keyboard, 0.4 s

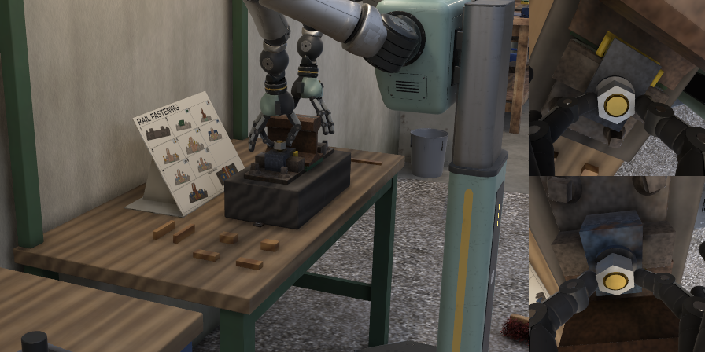R 119 550 2249, -6 98 -16, 90 -2 -44, 29, tips 0 -25 144, 23 77 145, 0 22 146, -23 77 145. L 44 550 2091, 7 98 17, 100 -8 2, 30, tips 0 24 145, 23 -78 145, 0 -23 146, -23 -78 145. Base. Camera 752, 0 30 95, 100 0 0

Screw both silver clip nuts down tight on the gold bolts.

R> i3 q44 j7 z7 thumb 0 -4 0 middle 0 4 1 L> d1 k3 q44 l7 z7 thumb 0 5 0 middle 0 -5 0
